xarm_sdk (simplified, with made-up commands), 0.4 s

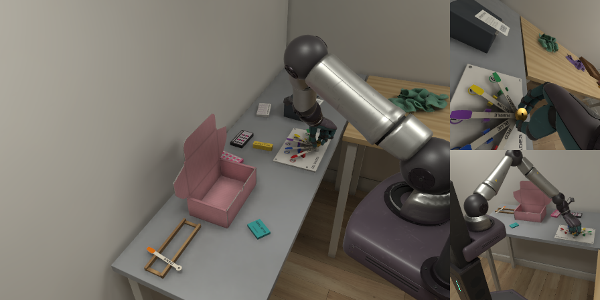R 503 -294 46, 0 1 -100, -13 -99 -1, 17, tips 14 29 125, 24 62 125, 7 60 125, -10 42 56, -22 41 51. Base. Camera -85 689 840, 60 -53 -59, -69 -72 -5
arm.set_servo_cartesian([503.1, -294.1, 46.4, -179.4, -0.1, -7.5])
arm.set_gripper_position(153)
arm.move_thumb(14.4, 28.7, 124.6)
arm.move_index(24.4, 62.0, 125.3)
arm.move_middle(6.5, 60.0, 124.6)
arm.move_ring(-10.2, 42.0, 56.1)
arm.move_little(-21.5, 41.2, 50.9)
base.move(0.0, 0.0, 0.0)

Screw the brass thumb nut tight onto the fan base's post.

arm.set_servo_cartesian([505.7, -290.4, 46.5, -179.5, 0.3, -67.6])
arm.set_gripper_position(21)
arm.move_thumb(19.5, 52.7, 116.6)
arm.move_index(21.7, 52.0, 121.3)
arm.move_middle(5.9, 53.6, 121.9)
arm.move_ring(-10.4, 42.0, 56.0)
arm.move_little(-21.4, 42.0, 51.0)
